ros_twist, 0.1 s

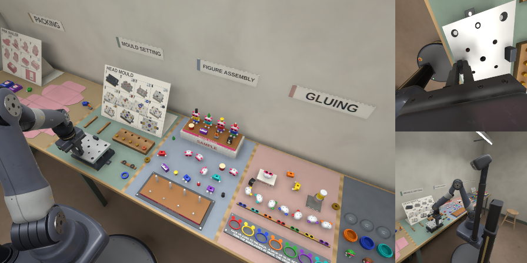R 381 246 890, 0 0 -100, 100 -2 0, 12. Base. Camera 48 -525 1736, 61 29 -74, 43 -90 0

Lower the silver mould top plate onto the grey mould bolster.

twist: {linear: {x: 0.000, y: -0.001, z: -0.051}, angular: {x: 0.00, y: 0.00, z: 0.00}}
gripper: {position: 0.000}
cmd_vel: {linear: {x: 0.000, y: 0.000}, angular: {z: 0.00}}
